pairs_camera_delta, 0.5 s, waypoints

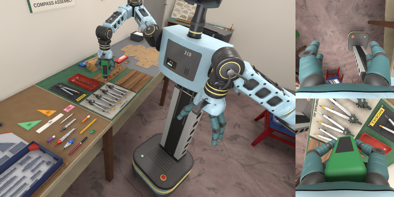R -256 -177 1069, -10 79 61, -99 -7 -8, 36, tips 19 -24 130, 19 27 131, -19 11 128, -19 -18 129. L 166 87 561, -12 78 62, -68 -52 52, 112, tips 19 66 131, 19 -66 131, -19 -66 131, -19 66 131. Base. Camera 731, 11 -77 -62

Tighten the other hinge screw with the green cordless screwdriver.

R: position x=+0 y=+5 z=+3 rotation rx=-0.1 ry=+0.5 rz=+0.3 grip=-15 thumb thumb_x=+0 thumb_y=+26 thumb_z=-11 index index_x=-1 index_y=-41 index_z=-21 middle middle_x=-1 middle_y=-11 middle_z=-4 ring ring_x=-1 ring_y=+27 ring_z=-14 | L: position x=+0 y=+0 z=+0 index index_x=+0 index_y=+0 index_z=+0 | base forward=+0 left=+0 turn_left=+0.0
